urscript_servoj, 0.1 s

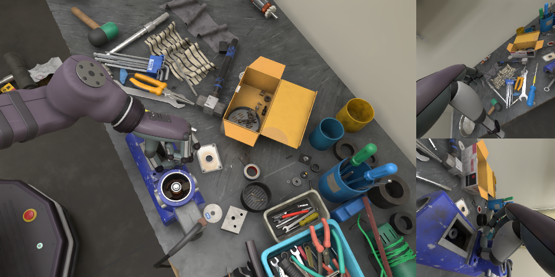R joints -36 38 -24 96 -72 50 59, 701 -209 104, -5 -59 -81, 99 -14 4, 0, tips 17 31 121, 17 49 123, 7 38 65, -9 37 57, -23 36 52. L joints -21 11 6 81 -36 63 29, 611 174 333, 0 0 -100, -100 0 0, 114, tips 15 24 137, 21 -109 141, 4 -109 140, -13 -110 136, -28 -111 118. Torso joints 277. Camera 622 -391 690, 26 33 -91, 87 -49 7
servoj([-0.6252, 0.6586, -0.4220, 1.6773, -1.2652, 0.8744, 1.0359]) # right
rq_move(255) # right
set_thumb([0.017, 0.031, 0.121]) # right
set_index([0.017, 0.049, 0.123]) # right
set_middle([0.007, 0.038, 0.065]) # right
set_ring([-0.009, 0.037, 0.057]) # right
set_little([-0.023, 0.036, 0.052]) # right
servoj([-0.3586, 0.1958, 0.1046, 1.4178, -0.6311, 1.1073, 0.5045]) # left
rq_move(0) # left
set_thumb([0.015, 0.024, 0.137]) # left
set_index([0.021, -0.109, 0.141]) # left
set_middle([0.004, -0.109, 0.140]) # left
set_ring([-0.013, -0.110, 0.136]) # left
set_little([-0.028, -0.111, 0.118]) # left
set_torso([0.277])

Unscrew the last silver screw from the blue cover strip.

servoj([-0.5930, 0.5272, -0.4285, 1.8532, -1.4985, 0.6135, 1.0004]) # right
set_thumb([0.017, 0.036, 0.118]) # right
set_index([0.019, 0.039, 0.118]) # right
set_little([-0.024, 0.036, 0.052]) # right
servoj([-0.3587, 0.1948, 0.1043, 1.4203, -0.6320, 1.1054, 0.5055]) # left
